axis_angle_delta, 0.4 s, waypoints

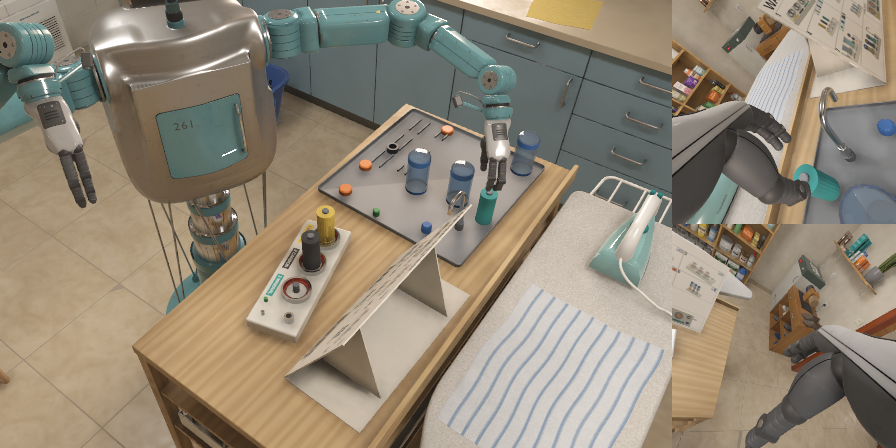R 442 -273 443, 0 0 -100, 100 0 0, 96, tips 15 -12 123, 21 106 124, 4 106 125. L 484 576 153, 0 -1 -100, -95 32 0, 54, tips 15 -12 124, 23 -81 125, 6 -81 125. Base. Camera 1342 -221 1142, -63 29 -72, 43 90 0

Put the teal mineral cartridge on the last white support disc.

right position: 0.0 0.0 0.0
left position: 0.1 1.5 -4.0; rotation: 0.16 -0.05 0.99 3.3; gripper: 5.4; thumb: 0.0 0.1 0.0; index: 0.0 0.0 0.0; middle: 0.0 0.0 0.0
base: 0.0 0.0 0.0
